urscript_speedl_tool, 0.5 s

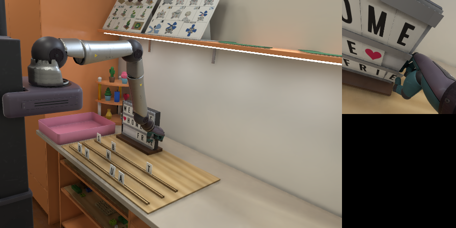R -44 614 1524, -8 96 28, 81 -11 58, 7, tips 17 31 107, 18 63 108, 7 43 70, -10 41 62, -22 40 55. Base. Camera 696, 2 28 96, 100 -8 0

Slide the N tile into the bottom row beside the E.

speedl(in_tool([-0.068, -0.058, -0.041, 0.01, -0.01, 0.00]), a=5)
rq_move(240)
set_thumb([0.000, 0.000, 0.000])
set_index([0.000, -0.003, 0.000])
set_middle([0.000, -0.001, 0.005])
set_ring([0.000, 0.000, 0.003])
set_little([0.001, -0.001, 0.007])
set_base([0.000, 0.000, 0.000])
